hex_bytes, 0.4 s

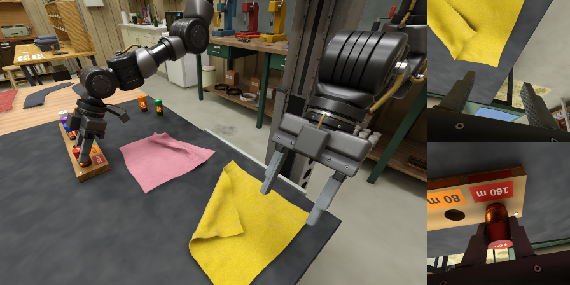R -376 331 424, -36 86 -36, 71 0 -70, 29. L 109 244 193, -36 87 -34, 69 0 -73, 66. Base. Camera 1189, -1 57 82, 100 2 0

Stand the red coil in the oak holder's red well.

8008008008017F98009D580080080080080080066F800800800
